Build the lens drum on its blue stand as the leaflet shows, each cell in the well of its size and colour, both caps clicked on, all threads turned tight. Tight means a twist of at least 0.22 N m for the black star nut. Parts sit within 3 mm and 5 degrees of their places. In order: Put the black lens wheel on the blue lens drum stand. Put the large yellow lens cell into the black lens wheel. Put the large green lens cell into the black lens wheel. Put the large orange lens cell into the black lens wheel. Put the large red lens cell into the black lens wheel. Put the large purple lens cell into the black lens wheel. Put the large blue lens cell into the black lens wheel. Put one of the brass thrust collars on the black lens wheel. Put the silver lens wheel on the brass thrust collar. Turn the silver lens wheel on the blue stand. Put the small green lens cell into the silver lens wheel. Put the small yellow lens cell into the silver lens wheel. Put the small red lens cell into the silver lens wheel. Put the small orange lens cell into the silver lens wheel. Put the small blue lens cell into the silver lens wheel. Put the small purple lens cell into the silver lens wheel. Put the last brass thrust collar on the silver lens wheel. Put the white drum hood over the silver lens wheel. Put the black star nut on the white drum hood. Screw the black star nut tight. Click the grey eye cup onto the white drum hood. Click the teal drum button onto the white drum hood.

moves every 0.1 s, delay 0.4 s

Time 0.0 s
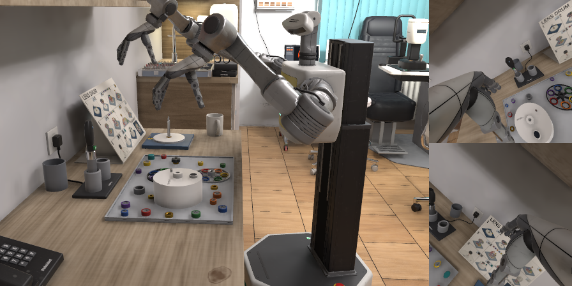C517 R427552667500600500401500488104t509490633i525612635m507613635r489613631e484535744 L475570559500600500599500512103t509510633i525388635m507387635r489387631e559569518

R501499501 L501499501
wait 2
Re499500500 Le499500500
R501500502e498499501 Le500498500
Re498498502 Le501497499
Re498497502 Le502497499
Re498496501 L501500501e502496499
Re497496502 L501500501e502495499
R502500501e497495502 Le503494499
Re497494503 Le503493499
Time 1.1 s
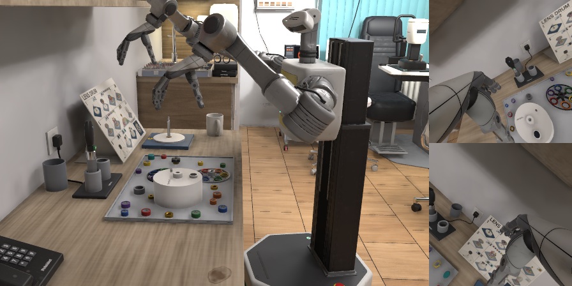C517 R427552667500600500401500488104t509490633i525612635m507613635r489613631e484534745 L475570559500600500599500512103t509510633i525388635m507387635r489387631e560568518

Re497494503 Le503493499
Re497493503 Le503493499
Re497492503 Le504492499
Re497492503 Le504491499
Re497491503 Le504491499
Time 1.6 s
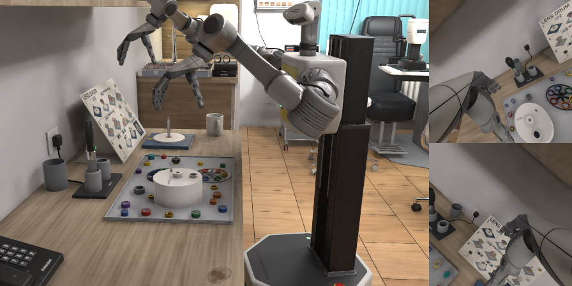C517 R427552667500600500401500488104t509490633i525612635m507613635r489613631e483531747 L475570559500600500599500512103t509510633i525388635m507387635r489387631e563565517

Re498491503 Le504491499
Re498491502 Le503492500
Re498492502 Le503493500
Re497492502 Le503493500
Re497491502 Le503491500
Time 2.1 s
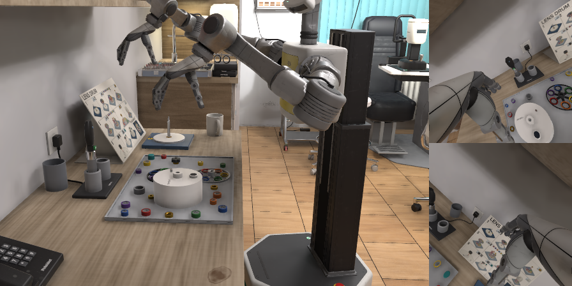C517 R427552667500600500401500488104t509490633i525612635m507613635r489613631e482526749 L475570559500600500599500512103t509510633i525388635m507387635r489387631e566560516

Re498490502 Le503491500
R501500501e498492502 Le503492501
Re498492501 Le503493501
Re498491501 Le502492501
Re498492501 Le502493501
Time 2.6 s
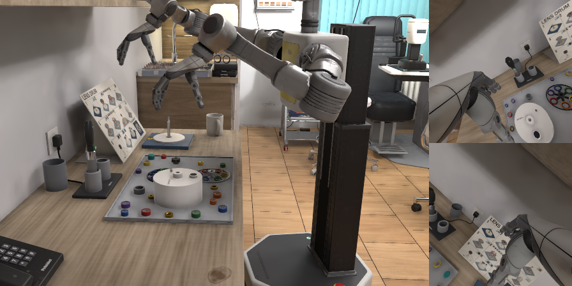C517 R427552667500600500401500488104t509490633i525612635m507613635r489613631e481521751 L475570559500600500599500512103t509510633i525388635m507387635r489387631e569555516

Re498492501 Le502493502
Re498491501 Le502492502
Re498490501 Le502492502
Re499490501 Le502492502
Re499492500 Le502493502
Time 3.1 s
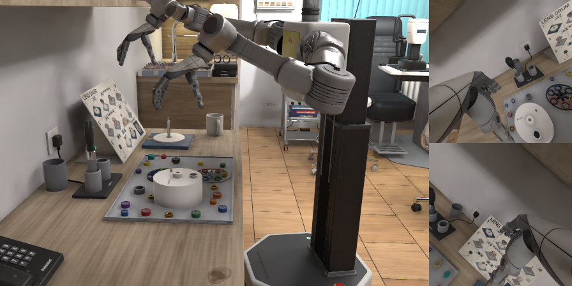C517 R427553667500600500401500488104t509490633i525612635m507613635r489613631e481515752 L475570559500600500599500512103t509510633i525388635m507387635r489387631e571550516

Re499493500 Le501494503
R501498501e499492500 Le502494503
Re499491500 Le502493503
Re499491500 Le502493503
Re499493500 Le501494503
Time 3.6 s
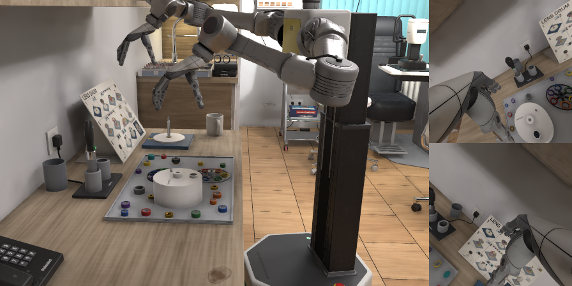C517 R427553667500600500401500488104t509490633i525612635m507613635r489613631e480510753 L475570559500600500599500512103t509510633i525388635m507387635r489387631e573545517

Re499494499 Le501495503
Re499496499 Le500496503
L501498502
Re500497499 Le499498502
R501498502
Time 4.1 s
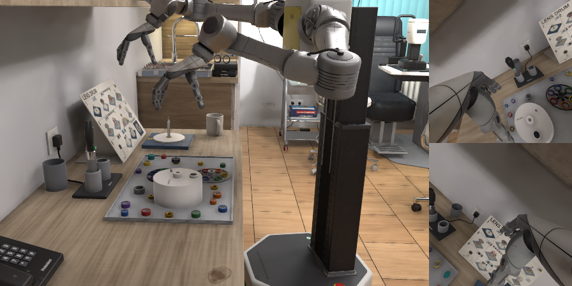C517 R427552667500600500401500488104t509490633i525612635m507613635r489613631e480505754 L475570559500600500599500512103t509510633i525388635m507387635r489387631e575541518

L501497500
Re500500499 Le498500501
hold
hold
hold
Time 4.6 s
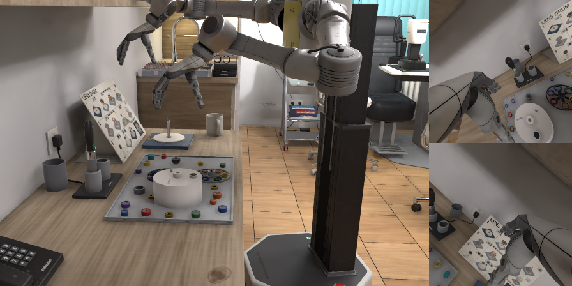C517 R427552667500600500401500488104t509490633i525612635m507613635r489613631e480503754 L475570559500600500599500512103t509510633i525388635m507387635r489387631e576539519

hold
B498500500
B491497500
B483495500
B481494500
L505496503 B488496499
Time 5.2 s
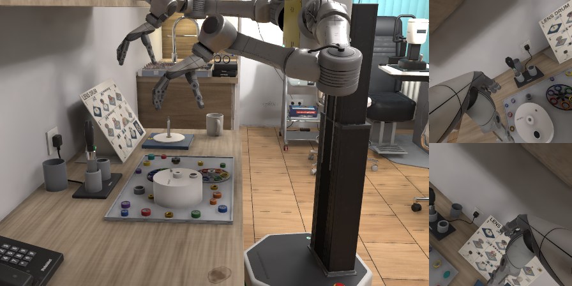C517 R427552667500600500401500488104t509490633i525612635m507613635r489613631e480502754 L475570559500600500599500512103t509510633i525388635m507387635r489387631e577539519

B495495490
B498491474
B496485456
B494480443
B493477435
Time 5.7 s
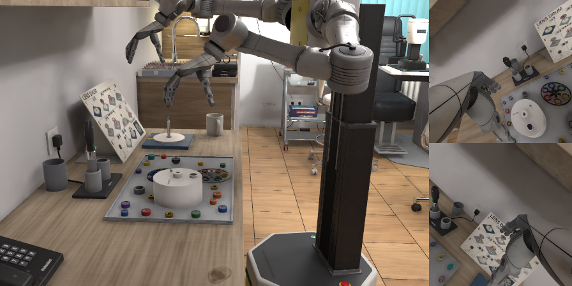C517 R435551670500600500401500488104t509490633i525612635m507613635r489613631e486502757 L483569562500600500599500512103t509510633i525388635m507387635r489387631e583538521

B493477434
B493479440
B494483452
B497489469
hold
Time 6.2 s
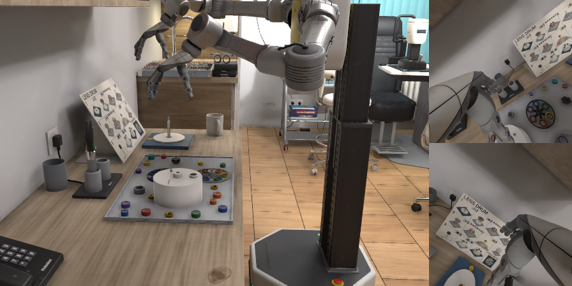C517 R437552712500600500400500507104t509490633i525612635m507613635r489613631e502502784 L465569596500600500600500493103t509510633i525388635m507387635r489387631e560539535

hold
hold
hold
hold
hold
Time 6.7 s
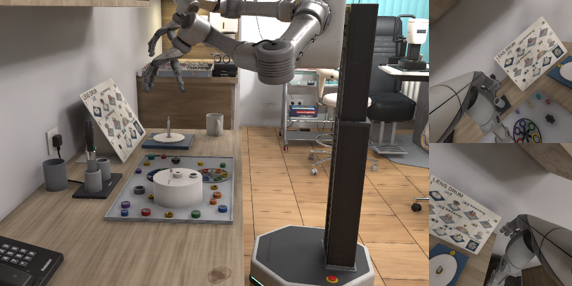C517 R444552738500600500402500518104t509490633i525612635m507613635r489613631e520502805 L458569620500600499598500482103t509510633i525388635m507387635r489387631e543539551

hold
hold
hold
hold
hold
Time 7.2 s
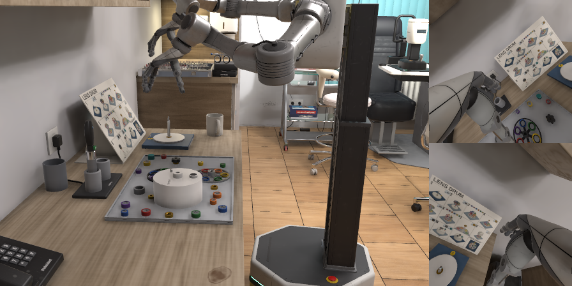C517 R444552737500600500402500518104t509490633i525612635m507613635r489613631e520502804 L458570619500600500598500482103t509510633i525388635m507387635r489387631e543539551

hold
Lr499514501
Lr499542493
Li501500500r500564464
Lr501549446
Lr502523455
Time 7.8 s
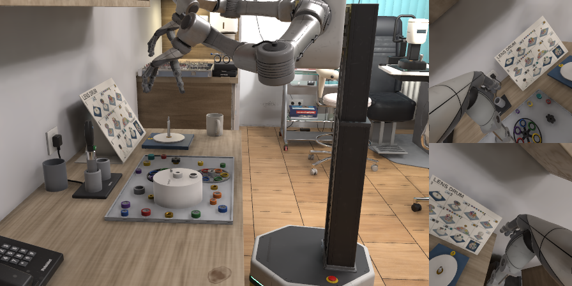C517 R444552737500600500402500518104t509490633i525612635m507613635r489613631e520502804 L458570619500600500598500482103t509510633i525388635m507387635r489387631e543539551

hold
Lr501501493
Lt500497501i500501501m500501500r500500495
R504499506 L501496500t501494501i500505501m500504500
R508499513 L501492498t501491501i500508501m500508500
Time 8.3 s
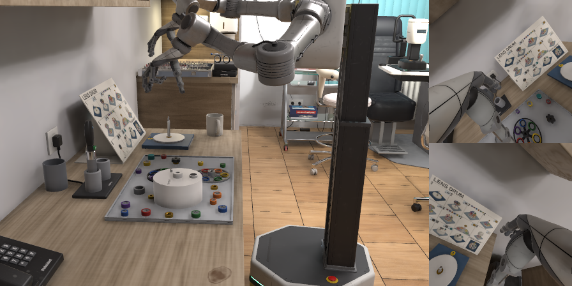C517 R444552737500600500402500518104t509490633i525612635m507613635r489613631e520502804 L458570619500600500598500482103t509510633i526388635m507387635r489456581e543539551

R511499519500501500500 L502503496500503500500t502490500i500509500m500510500
R513499522 L502523494500508500500t502491499m500510500
R514499523500501500500 L501537493500516500500t501491500m500510500
R514499525500501500500 L501540492500523501500t501491500i500503499m500510500
R515500527500502500500 L501537493500527501500t502490500i500507499m500511500
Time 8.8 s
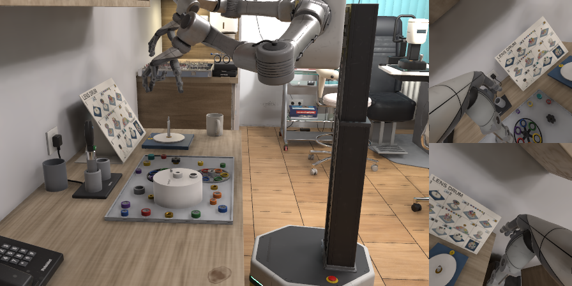C517 R445552739500600500402500518104t509490633i525612635m507613635r489613631e522502806 L458569619500600500598500482093t510504634i525396637m506392635r489457572e543538551

R516500530 L501534494501528500500t502490500i500509499m500511500
R517499531500502500500 L500530494501528500500t502490500i500510500m500511500
R517499532 L500528494500528501500t501491500i500510500m500511500
R517499532 L501528494500528501500t501491500i500511500m500505500
R517500532500501499500 L501528494500528500500t500498500i500511500m500505500
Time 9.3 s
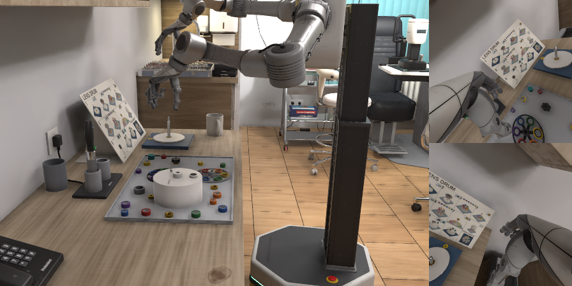C517 R451552751500600500402500520104t509490633i525612635m507613635r489613631e530501816 L458585615500600499588499453066t512488634i526404636m506409635r489457571e550539548

R517499532499502499500 L500529494500528500500t500498500i500505500m500504500
R517499531500502500500 L500530495500529500500t500498500i500504500
R517500530500502500500 L500533494500529500500t500494499m500502499r500500499
R516499527 L500536493500528500500t500501500i500501500m501500500r500499500
R514499526 L501541493500523500500t500499500i500501500m500501500
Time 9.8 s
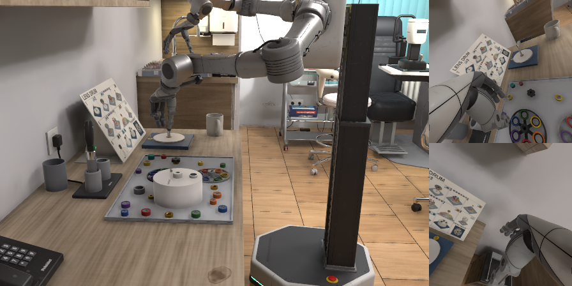C517 R459552768500600500403500522104t509490633i525612635m507613635r489613631e542500827 L458601612500600500554500416037t514475634i526421635m506422635r489457571e546537549

R513499523500501500500 L501543493499515500500t500492498i499505499m500504499r500500499
R512499521 L501538493499507500500t500499500i500501500m500499500r500501500
R511499519500501500500 L500528495
R508499513 L501516497r500500501
R505499506 L501506499499500501500
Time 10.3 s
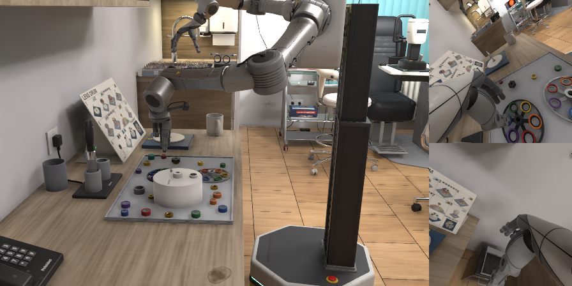C517 R465552782500600500403500525104t509490633i525612635m507613635r489613631e555498835 L458619609500600501508501400032t515474634i526425635m507426635r489456571e537547557

L501501499
Lt500501500
hold
hold
L501498501
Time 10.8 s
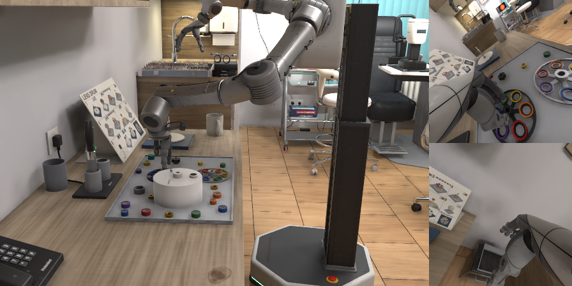C517 R469552790500600500404500526104t509490633i525612635m507613635r489613631e563497839 L458633607500600500502500400031t515473634i526426635m507425635r489457572e535554562

R502499500 L502497501
hold
R502499501
hold
hold
R501499500 L501505502
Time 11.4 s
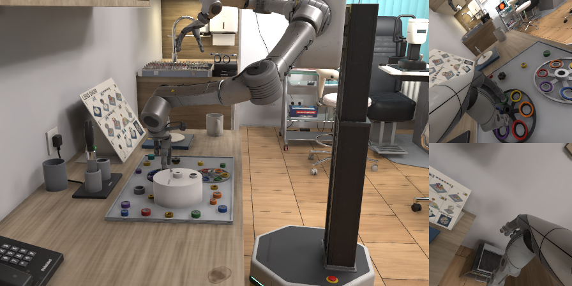C517 R469552790500600500404500526104t509490633i525612635m507613635r489613631e563497839 L458633607500600500502500400032t515473634i526426635m507425635r489457572e535554562

L500512503
L500514502
L500512501t500499500i500501500m500501500
L501508500t501496500i500505500m500505500
L501505500
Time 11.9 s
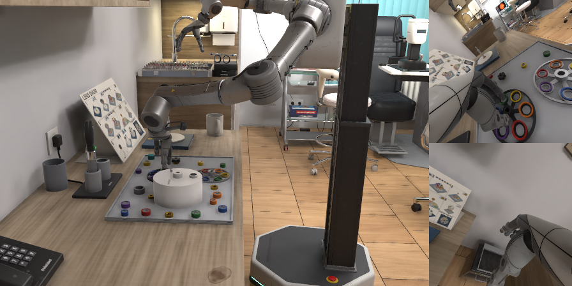C517 R470552791500600500404500526104t509490633i525612635m507613635r489613631e563497839 L458633607500600500502500400032t515473634i526426635m507425635r489457572e535554562

Lt501496500i500505500m500505500
Lt500497500i500505500m500505500
Lt500502500i500505500m500505500
Li500501500m500505500
Lt500496499i500502499m500501499
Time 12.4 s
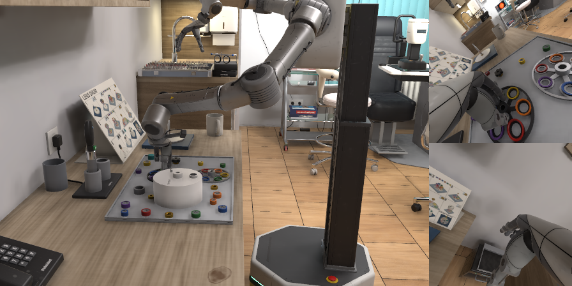C517 R469552790500600500404500526104t509490633i525612635m507613635r489613631e563497839 L458639608500600500502500400025t515470634i526430635m507429635r489457572e535557565

Lt501487498i499503499m500502499r500500497
L501498500t501489498i499504499m500503498
L502490502t500493499r500500497
L501480506t500492498i499506498m499505498r500500497
L500473518500498500500t500490498i499507498m499505498r500500497
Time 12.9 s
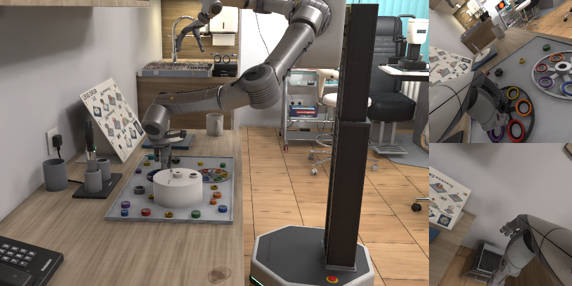C517 R469552791500600500404500526104t509490633i525612635m507613635r489613631e563497839 L458639608500600500502500400021t515471634i526434635m507434635r489457572e535558565

L500472531500495500500t500489497r500500497
L500476545501489500500t500488497i499507498m500506498r500499497
L499480552501484500500t501487497i499508498r500499497
L499482556500479500500t501485496i499509497m500507497r500499497
L499483557500477500500t501483495m500508497r500499497
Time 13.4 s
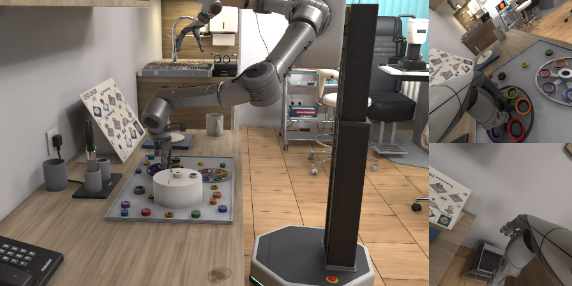C517 R469552790500600500404500526104t509490633i525612635m507613635r489613631e563497839 L458633611500600500503500400018t515469634i525434635m506434635r489457567e535555563

L499483558501474501500t501483495i498509497
L499483558501473501500t501483495r500499499
L500482557501472501500t500483495r500498499
L499482556500471501500t500483495
L499482556500471501500t500483495
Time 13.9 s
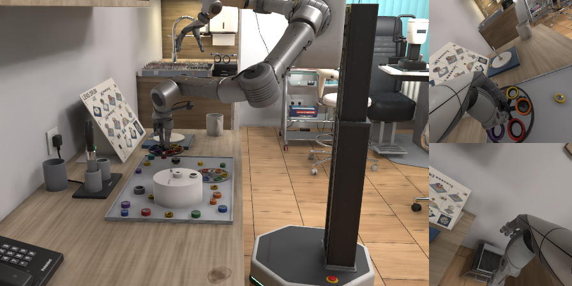C517 R469552791500600500404500526104t509490633i525612635m507613635r489613631e563497839 L455623636501600499532499405017t515469634i526435635m507435635r489455562e534557566

L498482557500471501500t500483495
L498484558500472501500t500483495
L498486558499474501500t500483495
L499487558499476501500t500483495m500507497
L499489557499479501500t500483495
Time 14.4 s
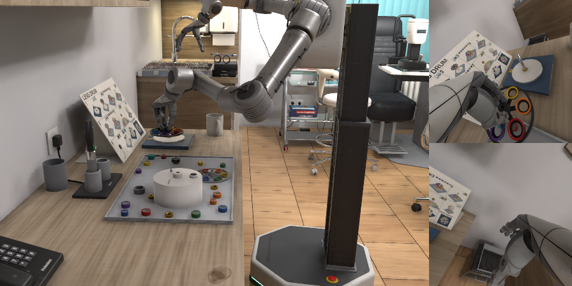C517 R469552791500600500404500526104t509490633i525612635m507613635r489613631e563497839 L453614665501600500574499432017t515468634i526435635m507435635r489453560e531574583

L499493554499484501500t500483495
L499497548499490501500t500483495
L499503536t500483495
L500508523500498500500t500483495
L501507509t500483495
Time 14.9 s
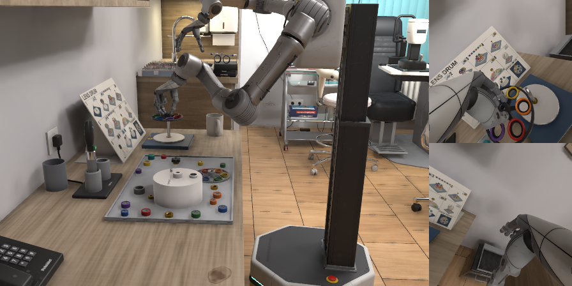C517 R469552791500600500404500526104t509490633i525612635m507613635r489613631e563497839 L451607691500600500595500468017t515468634i526435635m507435635r489453560e523584617

L501502502t500483495
Lt499488497i499506498m499504498
Lt499488497
Lt499488497
Lt499488497m500505498
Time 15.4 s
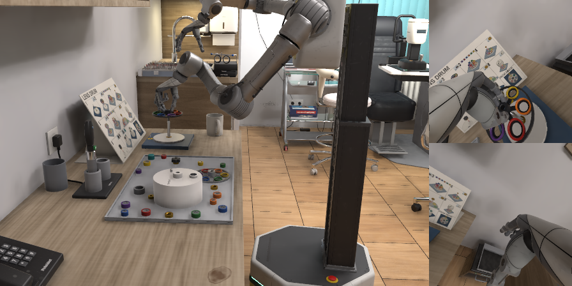C517 R469552791500600500404500526104t509490633i525612635m507613635r489613631e563497839 L449608711500600499598500481017t515468634i526435635m507435635r489453560e520584635

Lt499488497
L501500498t499488497
Lt499488497
Lt498488497
Lt498488497
Lt498488497
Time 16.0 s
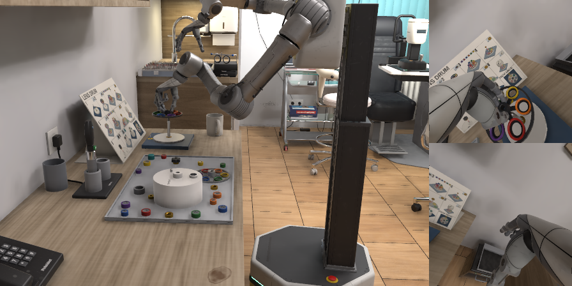C517 R470552791500600500404500526104t509490633i525612635m507613635r489613631e563497839 L449608711500600500598500481018t515469634i526434635m507434635r489453560e520584635

L501499498500502500500t498488497
L503500498502504500500t498488497
L504503498502504499500t498488497
L503506498t498488497m500504499
L501508499501501500500t498488497
L501512499t498488496
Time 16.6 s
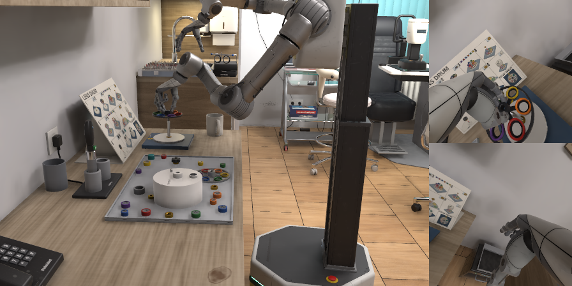C517 R469552791500600500404500526104t509490633i525612635m507613635r489613631e563497839 L449609711500600499598500480018t515469634i526434635m507434635r489453560e520584634

L501515499t498488497m500505498
L501517499t498488497
L501522499t498488497e503502499
L501527499t498488497
L501529498t498487496i499507498
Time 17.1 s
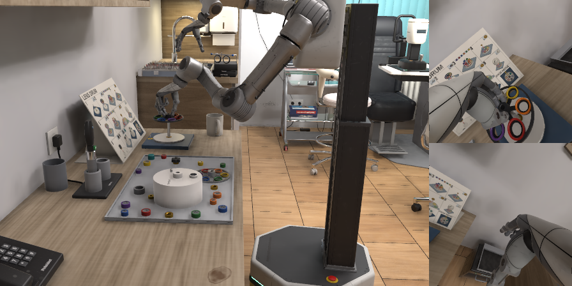C517 R469552791500600500404500526104t509490633i525612635m507613635r489613631e563497839 L450613711501600502597500476018t515468634i526434635m507434635r489453560e522585632

L501527499t498486496i499508498m500506498
L501523499t498484495i498509497m500507497
L501517498t498483495
L501510498t499492498i499505499m500504499
L501502499500500500500t500501500i501500500m499500500
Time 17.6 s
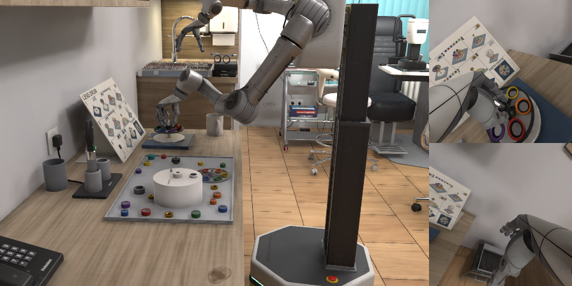C517 R469552791500600500404500526104t509490633i525612635m507613635r489613631e563497839 L450627711501600501597500476018t515468634i526434635m507434635r489453560e525588632

Li500499500m500499500
Lt500501500
Li500499500m500499500
Lt500501500i500499500m500499500
Lt499505500i500495500m500495500r500500501
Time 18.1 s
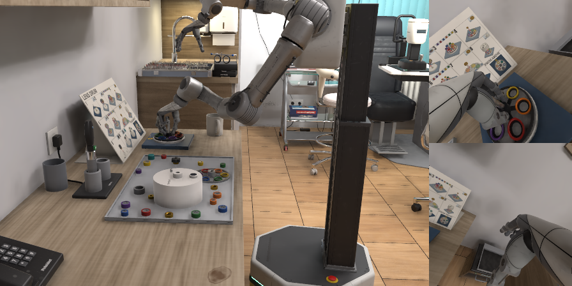C517 R470552791500600500404500526104t509490633i525612635m507613635r489613631e563497839 L450633711501600501597500476020t515469634i527433636m507433636r489453560e528589632

Lt499504500i500494500m500494500r500502505
Lt500502500r500501505
Lt500499500i499498500r500501506
L500495499r500501505
L501487499r500502505
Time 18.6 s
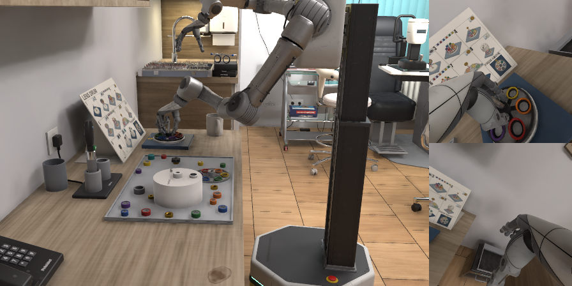C517 R470552791500600500404500526104t509490633i525612635m507613635r489613631e563497839 L450633711501600501597500476024t515472634i526431636m507431636r489453560e527589632

L501476499r500502504
L501466499e489492499
L500460499e486490499
L501457499
L501463499
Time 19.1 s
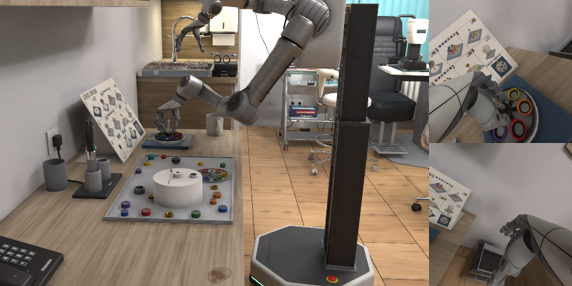C517 R469552791500600500404500526104t509490633i525612635m507613635r489613631e563497839 L450630711501600502597500476030t515473634i525426636m507426636r489456570e527589632

L501479499
hold
hold
hold
Li500499500m500501499
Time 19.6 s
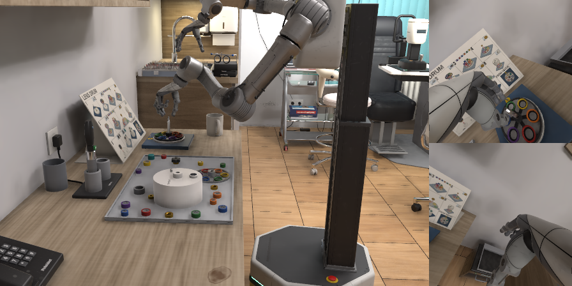C517 R469552791500600500404500526104t509490633i525612635m507613635r489613631e563497839 L450611711500600502597500476030t515473634i525426636m507426636r489457571e522585632

Lt499507502i499490502m499507496
Lt496520502i496477502m498523476
Lt495531499i496468499m499525459
Lt495529497i494474496m500515456
Li494486497m501504474
Li496495498m501501490
Lm501500495
